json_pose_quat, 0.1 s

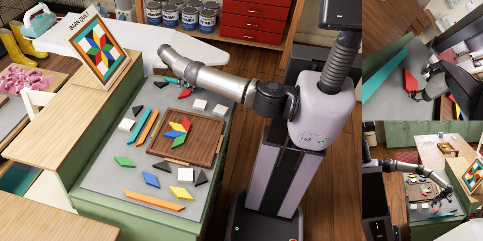R -231 -520 909, 0 0 -100, 16 99 0, 33, tips 12 8 104, 12 71 106, 5 37 62, -9 33 56. Base. Camera 870 -234 1846, -67 -19 -71, -27 96 0
{"arm": {"position": [-0.231, -0.520, 0.909], "rotation": [0.002, 0.078, 0.997, 0.001], "gripper": 0.033, "thumb": [0.012, 0.008, 0.104], "index": [0.012, 0.071, 0.106], "middle": [0.005, 0.037, 0.062], "ring": [-0.009, 0.033, 0.056]}, "base": [0.000, 0.000, 0.000]}

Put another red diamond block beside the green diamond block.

{"arm": {"position": [-0.230, -0.521, 0.909], "rotation": [0.002, 0.078, 0.997, 0.000]}}
